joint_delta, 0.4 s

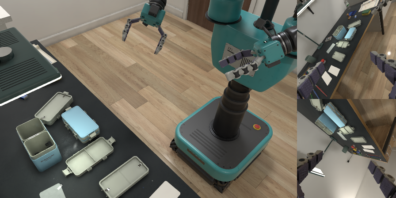R joints 16 23 163 49 49 99, 556 -174 264, 78 37 -50, -56 77 -31, 116. L joints 18 10 157 55 60 86, 484 133 298, 70 -52 -50, -71 -61 -35, 116. Torso joints 183. Camera 1043 426 757, -47 -53 -70, -75 66 0

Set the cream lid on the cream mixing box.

R500480479499500500500 L500477474500500500500 T464
